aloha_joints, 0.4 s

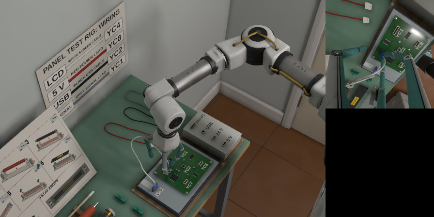R joints 91 29 -99 90 -95 81 72, 538 -49 67, 7 -4 -100, -98 16 -7, 49, tips 0 -51 199, 12 16 201, -10 19 201. Torso joints 383. Base. Camera 142 731 1437, 29 -56 -78, -89 -46 0
[1.593, 0.502, -1.721, 1.573, -1.650, 1.422, 1.248, 0.28, 0.000, -0.051, 0.199, 0.012, 0.016, 0.201, -0.010, 0.019, 0.201, 0.383, 0.000, 0.000, 0.000]

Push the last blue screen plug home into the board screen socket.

[1.583, 0.502, -1.729, 1.579, -1.663, 1.411, 1.255, 0.24, 0.000, -0.052, 0.200, -0.003, 0.017, 0.198, -0.012, 0.006, 0.199, 0.383, 0.000, 0.000, 0.000]
